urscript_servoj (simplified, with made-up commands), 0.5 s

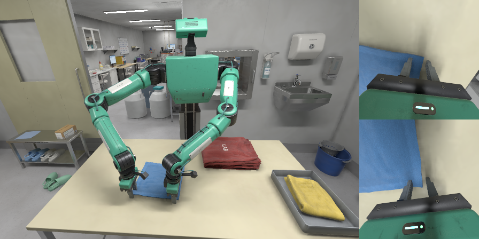R joints 68 49 -100 83 -99 65 -43, 580 -345 14, -7 1 -100, 98 -17 -8, 36. L joints 66 -12 -97 40 79 -73 -45, 621 -135 14, -6 0 -100, 98 -17 -6, 37. Torso joints 747. Base. Camera 1180 -108 679, -91 1 -42, 3 100 -4
right: servoj([1.1878, 0.8485, -1.7470, 1.4546, -1.7317, 1.1358, -0.7431])
right: rq_move(172)
left: servoj([1.1532, -0.2158, -1.7006, 0.6997, 1.3769, -1.2757, -0.7784])
left: rq_move(169)
set_torso([0.747])
set_base([0.000, 0.000, 0.0000])

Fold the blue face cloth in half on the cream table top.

right: servoj([1.1849, 0.8483, -1.7479, 1.4564, -1.7278, 1.1391, -0.7426])
right: rq_move(187)
left: servoj([1.1500, -0.2110, -1.6992, 0.7078, 1.3784, -1.2810, -0.7758])
left: rq_move(187)
set_base([0.000, 0.000, -0.0002])
